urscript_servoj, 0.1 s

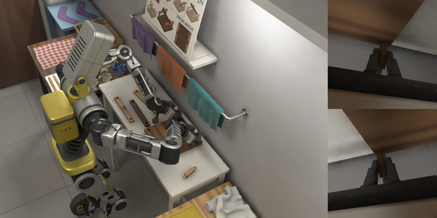R joints 94 54 -121 112 -152 51 -89, 532 -241 59, 71 0 -71, 0 100 0, 19. L joints 99 -5 -126 87 -130 62 -66, 532 -51 58, 71 0 -71, 0 100 0, 19. Torso joints 433. Base. Camera -246 -1232 1485, 36 61 -70, 87 -49 1
servoj([1.6394, 0.9375, -2.1205, 1.9586, -2.6505, 0.8846, -1.5602]) # right
rq_move(211) # right
servoj([1.7247, -0.0818, -2.2066, 1.5197, -2.2681, 1.0794, -1.1449]) # left
rq_move(211) # left
set_torso([0.433])
set_base([0.000, 0.000, 0.0000])

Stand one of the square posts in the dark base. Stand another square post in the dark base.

servoj([1.6378, 0.9364, -2.1206, 1.9554, -2.6522, 0.8827, -1.5596]) # right
rq_move(139) # right
servoj([1.7225, -0.0831, -2.2074, 1.5158, -2.2694, 1.0780, -1.1453]) # left
rq_move(139) # left
set_base([0.000, 0.000, -0.0002])
